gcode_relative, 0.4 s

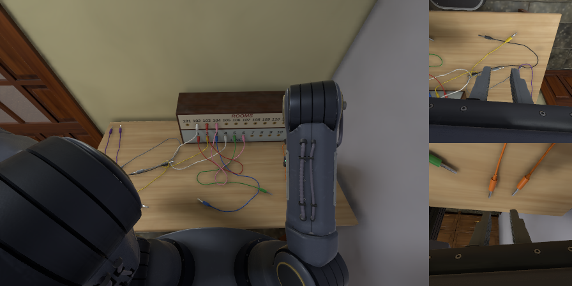R 361 -343 119, -46 -14 -88, 29 -96 0, 27. L 240 391 383, 11 -1 -99, 4 100 -1, 29. Base. Head 0 52. Camera 48 0 773, 61 0 -79, 0 -100 0

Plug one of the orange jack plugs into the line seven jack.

T1 G91 G1 X1.6 Y2.6 Z-5.3 A-0.3 B1.0 C-15.4 S27.1
T2 G91 G1 X-0.2 Y-0.3 Z0.2
